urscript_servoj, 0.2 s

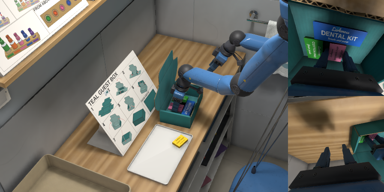R joints -7 -14 113 -1 -68 2, 456 -169 130, 50 5 -87, -10 100 0, 40. L joints -22 19 58 -6 -67 29, 552 51 22, 21 2 -98, -10 99 0, 44. Torso joints 830. Base. Camera 3 1328 1309, 37 -65 -66, -89 -45 -6
servoj([-0.1304, -0.2466, 1.9652, -0.0143, -1.1951, 0.0337]) # right
rq_move(146) # right
servoj([-0.3782, 0.3403, 1.0140, -0.1063, -1.1690, 0.5121]) # left
rq_move(134) # left
set_torso([0.830])
set_base([0.000, 0.000, 0.0000])

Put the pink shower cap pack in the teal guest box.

servoj([-0.3781, 0.3414, 1.0114, -0.1062, -1.1677, 0.5122]) # left
rq_move(94) # left
set_base([0.000, 0.000, -0.0005])
